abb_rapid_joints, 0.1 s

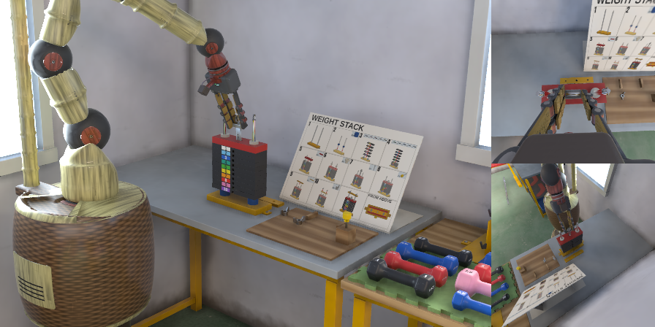R joints 30 -22 32 114 18 36 -40, 460 -191 997, 41 -3 -91, -5 -100 1, 35. Torso joints 91. Base. Camera -1257 -1561 1562, 75 58 -30, 62 -79 1
MoveAbsJ [30.2,-22.4,32.1,113.5,18.1,35.6,-40.0], vmax, fine, tool0;
g_MoveTo 35.1;
Set_torso [91.1];
Set_base [0.0,0.0,0.0];

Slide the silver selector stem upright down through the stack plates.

MoveAbsJ [30.3,-21.7,34.4,114.4,19.9,32.0,-42.3], vmax, fine, tool0;
g_MoveTo 25.8;
